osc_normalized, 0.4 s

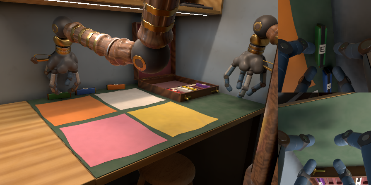R 405 -374 73, 27 -7 -96, 69 71 14, 60, tips 0 -40 179, 40 0 179, 0 40 179, -39 0 179. L 798 316 56, 38 1 -92, 62 73 27, 55, tips 0 37 179, 37 0 179, 0 -37 179, -37 0 179. Base. Camera -223 471 324, 85 -46 -28, -47 -88 3

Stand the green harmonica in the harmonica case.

[0.000, 0.000, 0.000, 0.000, 0.000, 0.000, 0.39, 0.000, 0.000, 0.000, 0.000, 0.000, 0.000, 0.000, 0.000, 0.000, 0.000, 0.000, 0.000, 0.009, -0.012, -0.062, 0.009, -0.013, 0.012, 0.44, 0.000, 0.000, 0.000, 0.000, 0.000, 0.000, 0.000, 0.000, 0.000, 0.000, 0.000, 0.000, 0.000, 0.000, 0.000]
